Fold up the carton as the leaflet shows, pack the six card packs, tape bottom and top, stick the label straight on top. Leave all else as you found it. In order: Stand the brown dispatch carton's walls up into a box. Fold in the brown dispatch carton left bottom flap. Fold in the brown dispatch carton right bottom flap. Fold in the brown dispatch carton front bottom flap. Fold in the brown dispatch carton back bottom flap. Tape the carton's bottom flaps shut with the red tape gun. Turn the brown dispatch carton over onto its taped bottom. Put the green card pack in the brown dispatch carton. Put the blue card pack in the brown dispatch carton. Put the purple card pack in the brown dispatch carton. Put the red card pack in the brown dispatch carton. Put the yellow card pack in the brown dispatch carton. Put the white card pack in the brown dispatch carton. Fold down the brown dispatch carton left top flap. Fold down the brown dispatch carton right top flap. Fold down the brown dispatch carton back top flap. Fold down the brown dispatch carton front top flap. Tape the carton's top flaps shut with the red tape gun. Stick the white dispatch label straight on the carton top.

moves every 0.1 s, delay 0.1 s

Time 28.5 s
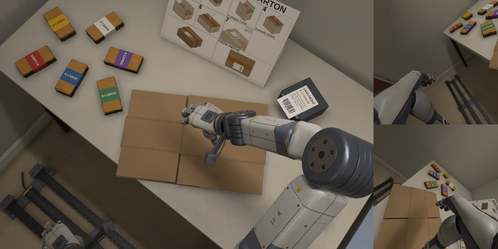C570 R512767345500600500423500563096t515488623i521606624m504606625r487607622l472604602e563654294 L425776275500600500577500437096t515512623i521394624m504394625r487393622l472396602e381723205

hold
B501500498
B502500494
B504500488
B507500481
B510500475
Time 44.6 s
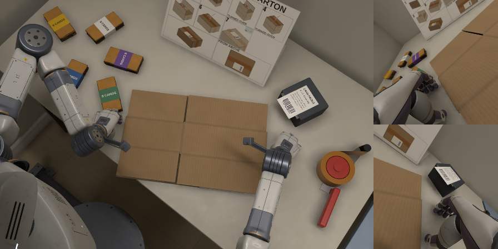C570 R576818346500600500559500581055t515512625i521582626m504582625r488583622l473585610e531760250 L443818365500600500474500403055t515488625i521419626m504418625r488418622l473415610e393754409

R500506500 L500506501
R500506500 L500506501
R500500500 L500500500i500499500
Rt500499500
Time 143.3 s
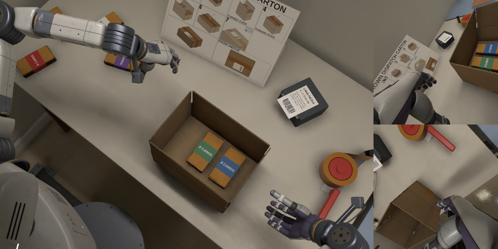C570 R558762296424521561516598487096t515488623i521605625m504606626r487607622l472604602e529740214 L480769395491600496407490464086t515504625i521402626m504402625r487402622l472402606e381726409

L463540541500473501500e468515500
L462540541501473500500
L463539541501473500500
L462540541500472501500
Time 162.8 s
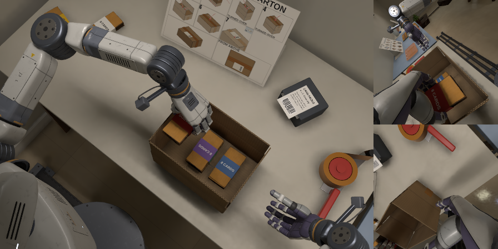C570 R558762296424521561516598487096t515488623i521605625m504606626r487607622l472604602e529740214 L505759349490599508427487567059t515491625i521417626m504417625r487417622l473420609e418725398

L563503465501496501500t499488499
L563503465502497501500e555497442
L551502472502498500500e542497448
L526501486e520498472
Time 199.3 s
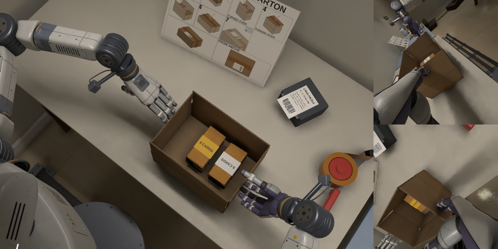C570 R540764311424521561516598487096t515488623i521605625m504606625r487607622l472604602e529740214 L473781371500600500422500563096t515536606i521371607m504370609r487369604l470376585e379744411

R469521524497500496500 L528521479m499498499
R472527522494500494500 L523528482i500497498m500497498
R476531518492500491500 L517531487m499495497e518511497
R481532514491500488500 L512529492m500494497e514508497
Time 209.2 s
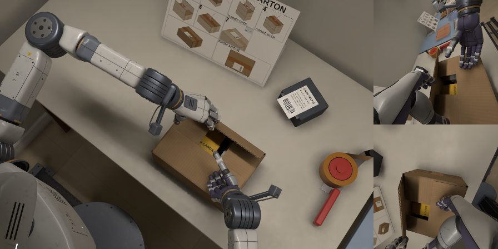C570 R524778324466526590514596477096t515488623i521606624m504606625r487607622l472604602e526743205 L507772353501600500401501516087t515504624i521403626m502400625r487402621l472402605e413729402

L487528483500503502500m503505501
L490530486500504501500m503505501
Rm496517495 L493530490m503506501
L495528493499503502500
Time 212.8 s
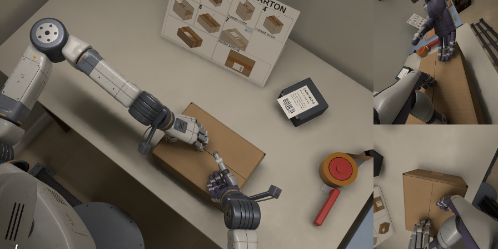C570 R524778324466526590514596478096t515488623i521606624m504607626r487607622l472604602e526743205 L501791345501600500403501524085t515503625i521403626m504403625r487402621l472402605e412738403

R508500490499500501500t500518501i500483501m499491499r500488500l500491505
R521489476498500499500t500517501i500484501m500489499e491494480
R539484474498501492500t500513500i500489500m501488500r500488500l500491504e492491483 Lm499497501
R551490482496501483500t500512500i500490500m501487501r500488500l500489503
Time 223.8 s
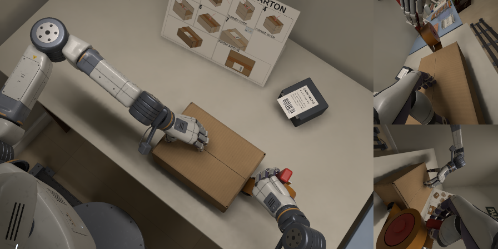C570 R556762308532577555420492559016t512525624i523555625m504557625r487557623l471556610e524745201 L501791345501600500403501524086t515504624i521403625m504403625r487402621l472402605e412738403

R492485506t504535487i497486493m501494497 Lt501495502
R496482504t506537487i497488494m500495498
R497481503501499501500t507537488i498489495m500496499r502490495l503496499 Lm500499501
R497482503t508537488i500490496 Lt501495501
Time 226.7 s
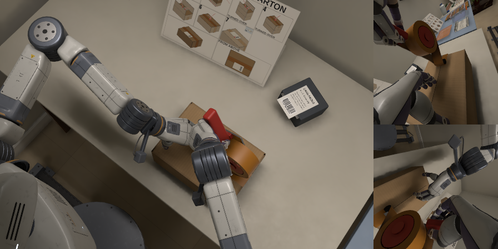C570 R522748334560573533425537555016t514525624i521556625m504557625r488557623l471557610e531726232 L498786339513599495401513502086t515504624i521403625m504402626r487402621l472402605e411738404

R496505505e499496504 L495513468489485474500
R496505505500501501500l503496498e499496504 L497521468489492472500
R495505504 L498525470491497472500
R495505505500500502500 L499527474493499475500e493564483
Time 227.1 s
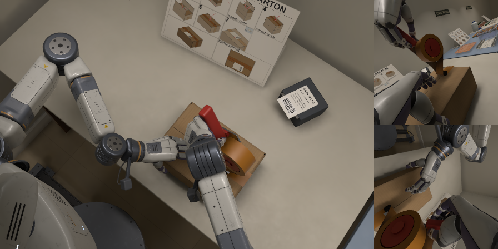C570 R520748336561572533426538555016t514525624i521556625m504557625r488556622l473557610e531723235 L496789326548587486414544474086t515504624i521403625m504403625r487402621l472402605e414758401

R492505507499500501500 L499526483496500485500e493543486
R489505510 L500523493e494523492
R484505513500500501500r500491495l502497499 L501517499e496511497
R481505515500500501500 L500510500e498505498
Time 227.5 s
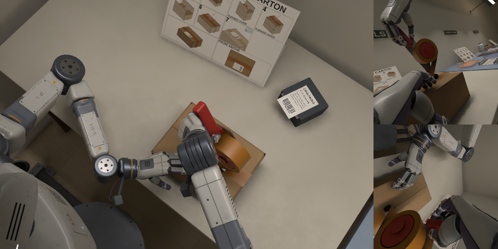C570 R516749339562572531426540554016t514525624i521556625m504557625r488556622l473558609e530722239 L496798318567572481427561470086t515504624i521403625m504403625r487402621l472402605e411777396

R479505517 Li500500501e499502499
R479505518 L502507501r500504501
R479504518500500501500 Lm500503501r499505502
R478504518t511536487l500497499 Lm500504501r499506502
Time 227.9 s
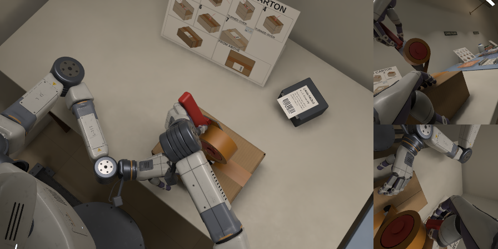C570 R507749346563572531426541554017t514525624i521556625m504557625r486556622l474558609e529719248 L496799318568571482427562470087t515504624i521402626m504400625r488398620l472402605e410779396

R478505519 Lr499507502
R478505519500500501500 Lm499505501
R478505519 Lr499508501
R478505519500501501500 Lm499505501r499508501
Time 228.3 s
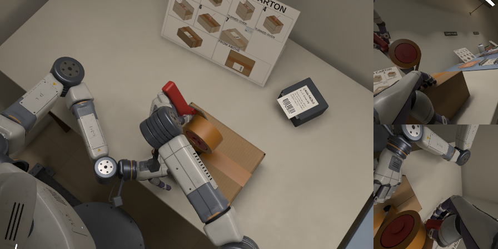C570 R497749353564571530427543553016t514525624i521556625m504557625r486556622l473558609e526716260 L496799318569571482428562470087t515504624i521403626m504401625r488399621l472402605e410779396

R478505519500501500500 Lr499509501
R477505520 Lm499505501
R477505520500500501500 Lr499509502
R479505518500500501500 Lm500506501
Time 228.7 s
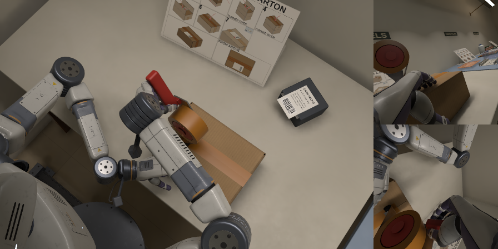C570 R488750361565570528428546552016t515525624i521556625m504557625r486556622l473558609e521713271 L496799318569570482428563470087t515504624i521403626m504401625r488400621l472402605e410779396

R483505515500500500500 Lm500506500r499509502
R488504512500500500500 Lr499510501
R492503509499500499500i499487495m500496499r502491496l500496499
R495501507498500497500 Lr499510501
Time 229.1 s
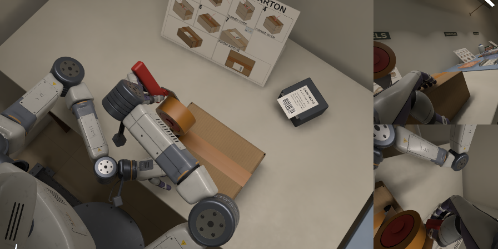C570 R480750367567569527429549551016t515525624i521556625m504557625r486556622l473558609e515711280 L496799318569570482428563471086t515504624i521403626m504402625r488400621l472402605e410779396

R497499505497500495500
R498498504496500494500t509534487i500484493m500494497l501496499 Lr499510502
R498498504495500494500t507532488i500481492
R496497505496500494500t504530488i499479491m501493496l501497499 Lr499511502
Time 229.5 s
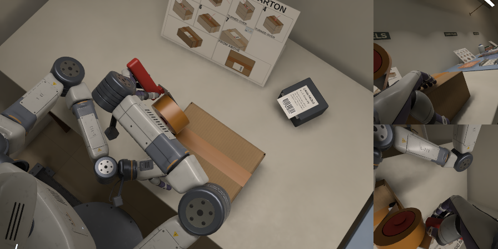C570 R477749369572566523433557548016t519528624i521560626m504558626r487555622l472555609e510708286 L496799318569570482428563471086t515504624i521403626m504402625r488401621l472402605e410779396

R490498509t501530489i498478491l500500501
R486501512 Lr499511501
R488506510t497530488i498477490m500495498r500498499
R494511506i497476490m500497499r500501501l500499500
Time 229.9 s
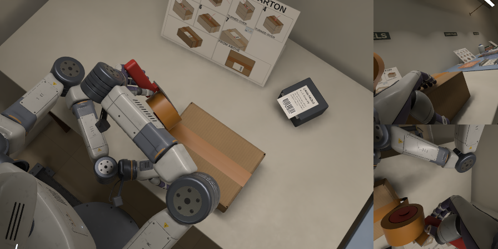C570 R473749372575563520436562545014t526529624i523561627m505555624r488548618l473554609e504706291 L496799318569570482428563471086t515504624i521403626m504403625r488401622l472402605e410779396

R499517501501500501500t493530488 Lr499512501
R502518499e505507499 Lm499505500
R503511499t491530488e502501498
hold
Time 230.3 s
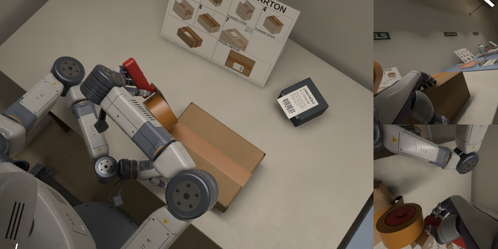C570 R472755374574563521435561547015t524529624i525561627m504556625r488551620l473553609e505709293 L496799318569570482428563471086t515504624i521403626m504403625r488402621l472402605e410779396

R500499500
Rt492531488r500496498
Lr499512502
Lm499504501
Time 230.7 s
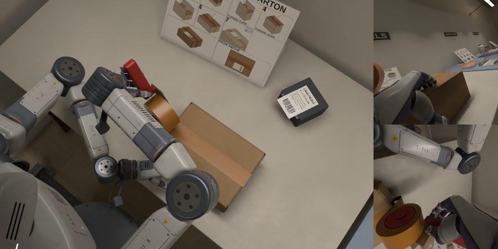C570 R472756373574563521435560547015t523528625i525560626m504556625r488551620l473553609e505708292 L496799318569570482428563471086t515504624i521403626m504403625r488402621l472402605e411779396

R500499500t491532487r501496498
hold
hold
R502499500495500495500
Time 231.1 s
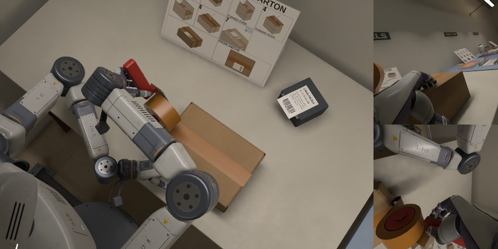C570 R472756373574563521435560547015t521527625i525559626m504556625r488552620l473553609e505708292 L496799318569570482428563471086t515504624i521403626m504403626r487401622l472402605e410779396

R503500501492500490500t491532486 Lr499513501
R503501502491500488500 Lm500503500
R504502501491500487500
R504501500490500487500t490534486m500498499
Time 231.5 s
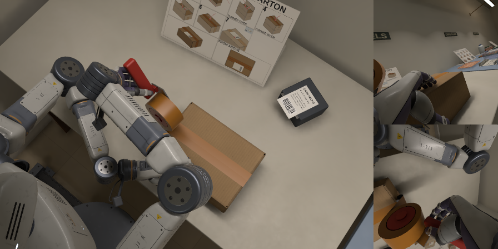C570 R473756374580557516442570541016t521526625i525559626m504555624r488550619l473553609e500707296 L496799318569570482428563471086t515504624i521403626m504403626r487402622l472402605e411779396

R504502500490500487500e483502514
R505503500491501488500e487510515
R505504500492501489500t488534486m500499500
R505505499t489534486m500498500r500502502
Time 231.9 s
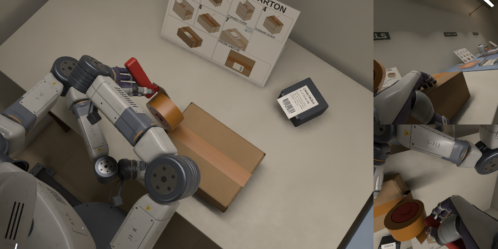C570 R474757374588547510452582532017t522526625i524561626m504555624r488548618l473553609e494708301 L496799318569570482428563471086t515504624i521403626m504403625r488402622l472402605e410778396

R505506499495500494500
R504507498 Lm499503500r498514501
R503507499496501495500t488533486r500499500 Lr498514501
R503505499
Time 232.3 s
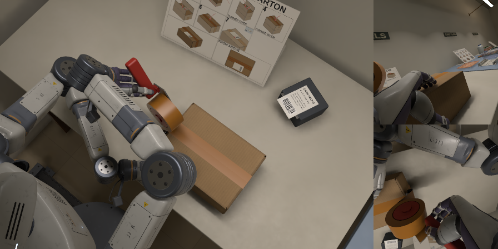C570 R474759374589544509456585529017t522527625i524562627m504555625r488550620l473553609e492709303 L496799318569570482428563471086t515504624i521403626m504403625r488402621l472402605e411778396

hold
Rt487533486
hold
hold
R505501498500500501500 Lm499502500
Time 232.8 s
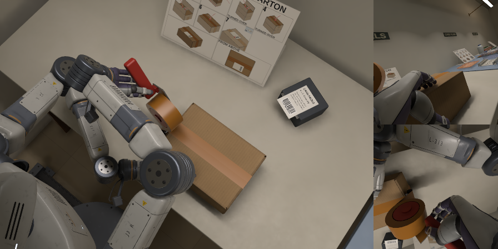C570 R473759375590543509457585529017t521526625i524562626m504555625r488548620l473553609e492709304 L496799318569570482428563471086t515504624i521403626m504403625r488401621l472402605e411778396

R504499498504500506500 Lr498515501
R504498497506501508500t486533486r500498499
R503497498506501509500
R501495499507500509500 Lr498515501
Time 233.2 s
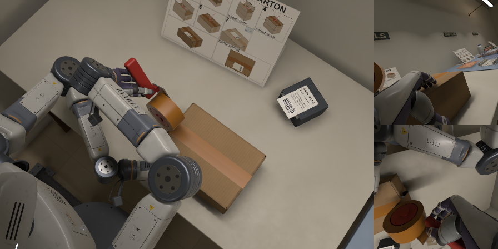C570 R473759374586550512449578536017t518527625i525561626m504556625r488550621l473553609e496710301 L496799318569570482428563471086t515504624i521403626m504403625r488402621l472402605e411778396

R500490499507500510500i495476490r501494497
R502475498507500510500t492533487i495477490
R506461496508500511500t494532487i497479490m501495498r502491496
R516456489506500508500i504480492r501493497
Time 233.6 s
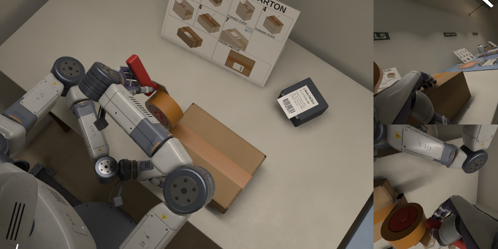C570 R473754374577561518438565544017t512527624i515560626m504558626r487552621l473553609e503711295 L496799318569570482428563471086t515504624i521403626m504403625r488402621l472402605e411778396

R526459481503500505500 Lr497515501
R537469477499496500500
R544480475495491496500 Lm500501500
R550491476490485491500t497532488i502478491r502492496
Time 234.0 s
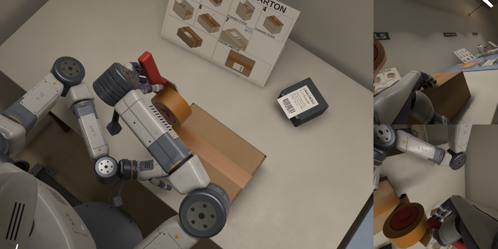C570 R483738367571566524432557546017t512527624i518560626m505558626r487553622l473553609e512707283 L496799318569570482428563471086t515504624i521403626m503403625r487402621l472402605e411778396

R553498477487482487500
R554503478485480484500
R555505478484479484500
R554505478484479484500
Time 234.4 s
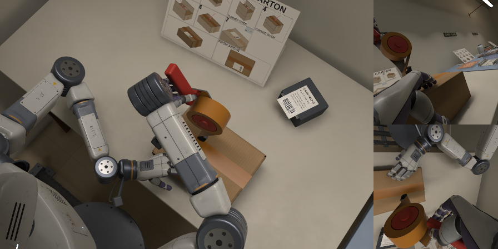C570 R505736356574559532434573518017t512527624i517560626m505558626r488552621l473553609e520709270 L496799318569570482428563471086t515504624i521403626m504403625r487402621l472402605e411778396

R555507477484479484500
R554509477484479484500
R554510477484478484500t498532488r501494497
R554511478485478484500 Lr498516502
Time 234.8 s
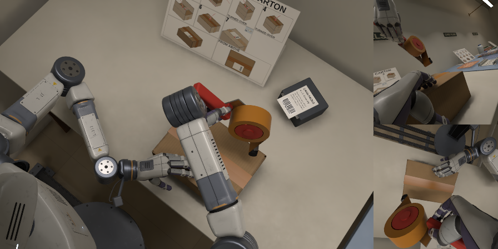C570 R527739346574552543451585482017t512527624i517560626m505558626r488552621l473553609e525712260 L496799318569570482428563471086t515504624i521403626m504403625r487402621l472402605e411778396

R554514478485478484500 Lm500500501
R554517478484478483500 L500505502
R553519478484478483500e506508470 L500501502
R552520479485478483500e505509470 L499497502
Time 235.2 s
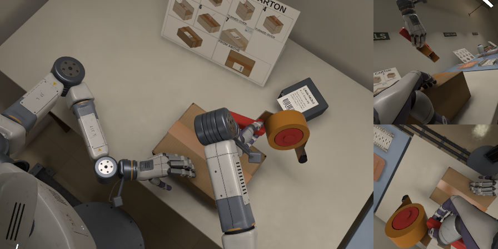C570 R550745336569547555481585451017t513527624i517560626m505558626r488552621l473553609e529717247 L496799318569570482428563471086t515504624i521403626m504403626r487402622l472402605e411778396

R550521479485478483500e505512470 L497494501m500500499
R549525479485478484500e504513471 L493492502r499511500
R547527480485479484500 L489490503t500494500i500504500m500504500r501501499l500502501
R546528481485479484500 L488488506500499503500t500488500i500510500m500512500r501492499l501508503
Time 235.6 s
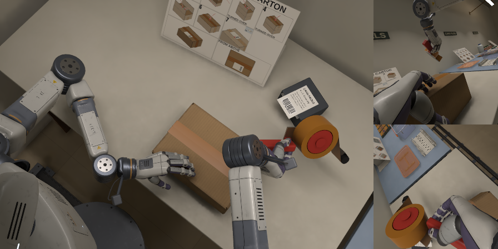C570 R571755327560547565517572432017t513527624i517560626m505558626r488552621l473553609e530721235 L495796319567572481427561471086t515504624i521403626m504403625r486414623l472402606e411776397

R542528483487480485500 L489484510501499506500t500489500i500510500m500512500r501489499l501508503e496479510
R534525486490483487500t499532488m500495498r501495497 L491478519503499514500t500489500i500510500m500512500r501493499l500508502e499458515
R525520489492487490500 L494473527505499522500t500489500i500510500m500512500l500515501e500440517
R521517492493489491500 L494470530506499526500t500490500i500510500m500512500e499433513
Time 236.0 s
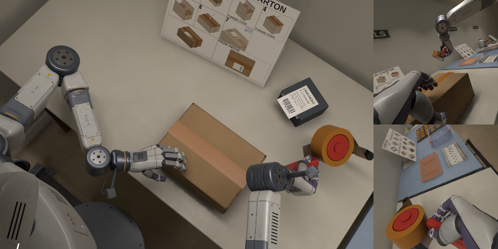C570 R588767319550550570549551429017t513527624i517560626m504558626r488552620l473553609e531728225 L491789324560579484421554471061t515491625i521414626m504416625r487405622l473411609e409767401

R521519492494489491500r500497498 L494468532507498528500t500491500i500511500m500512500l500511500e498439508
R521521491494489491500e500505494 L494468533507498529500t500491500i500513500m500505500l500510500e498452503
R523524490492488491500e500513492 L494470531506499528500t500491500i500507500m500506500l500505500e500460499
R527529489491486489500t501532488i503478491r501497499e501519493 L494471530505499527500t500501499i500503499m500502499l500504500
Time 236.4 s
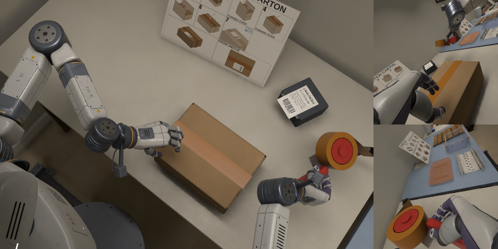C570 R597776315544553572565536434017t512527624i517560626m504558626r488553619l473553609e531730222 L488777338526596494407523472035t515479625i521429626m504430626r488404622l472427609e408743405

R529536489490483488500e501517495 L496480519503499518500t500496499i500505499m500505499r500501500
R530543488488481487500 L498492507501500508500t500501500i500502500m500501500r500508500
R527545489488482487500 L498500501501500502500t500494499i500504499m500501500r500520500
R523544491490484488500 Lt500490498i500505499m500502500r500526500
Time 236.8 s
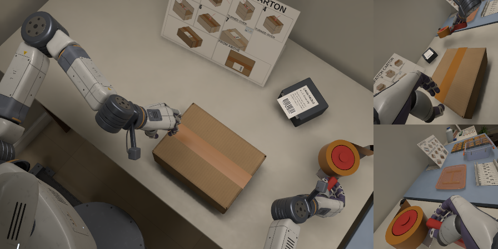C570 R609791310535560572584514447017t511527624i520559626m504558626r488555620l473553609e531738221 L486769346500600500404500472026t515475624i521435625m504434625r488407622l472431609e409732404

R514541495494489492500t503532488i500480491r500497499 Lt501487497i500507498m500503499
R506537497 Lt500503501i500497501m500499500r500504500
R501527500 Lt499506502r500503500
R500516500t505532488 Lt499507502
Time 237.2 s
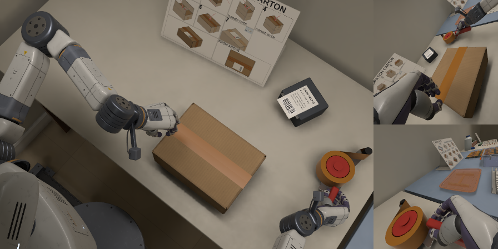C570 R616810307530565570592499461017t511526624i519559626m504558626r488555620l473553609e532747224 L485769346500600500404500472013t516466622i521439624m504436624r488431622l472431609e409732404

R499508501
L500500500
hold
Rt506532489r500495498
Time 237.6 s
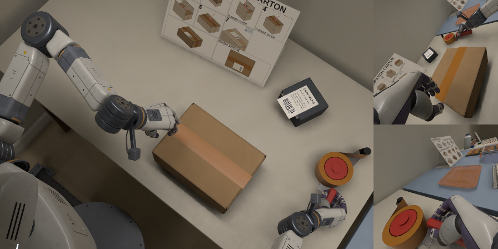C570 R616814307531563571592499460017t511527624i518559626m504559626r488556620l473553609e532750225 L485769346500600500404500472024t515473624i521434626m504434625r488433622l472431609e409732404

R500499500499500499500
hold
Rt507532488m500494497
hold
R500499500499500499500
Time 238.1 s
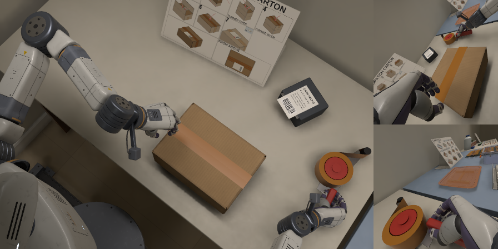C570 R616814307532564570592498461017t512527624i518559626m504558626r487555620l473553609e532750224 L485769346500600500404500472024t515473624i521434626m504434625r488433622l472431609e409732404

hold
R500499500500500500500
hold
Rt508532488i501479491
R500500500t504518495i501488496m500497499r501497499
Rt500502500i501499500m500499500r500499500
Rt500498500i501502500m500502500r500502500l500502500
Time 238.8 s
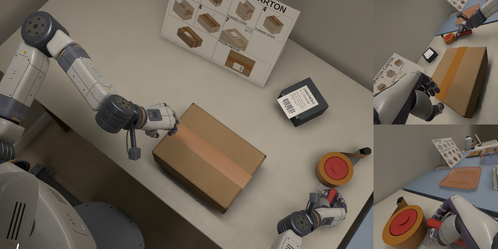C570 R616814307532564570592497461017t512527624i517559626m504559626r487555620l473553609e532750224 L485769346500600500404500472024t515473624i521434626m504434625r488433622l472431609e409732404

Rt500497500i499504500m500504500r500504500l500505500
R499500500500500501500t501494499i500510499m500511500r500510500l500514500
Rt503484499i501518499m500518499r500521501l499522501
Rt503490500i502515500m500515499
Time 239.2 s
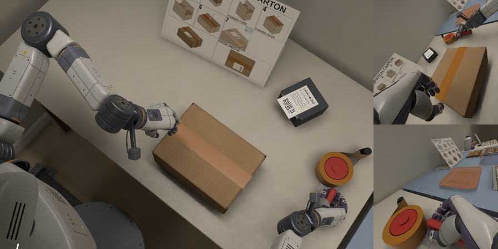C570 R616814307532564570592498461027t512522624i518565626m504564626r487560620l473559609e532750225 L485769346500600500404500472024t515473624i521434626m504434625r488433622l472431609e409732404

Rt502495500i502509500m500510499r500512501l500512500
Rt501501500r500505500l500508499
Rm500501500
R498491498502500501500t500508500i501495500m500495500r500495500l500498499
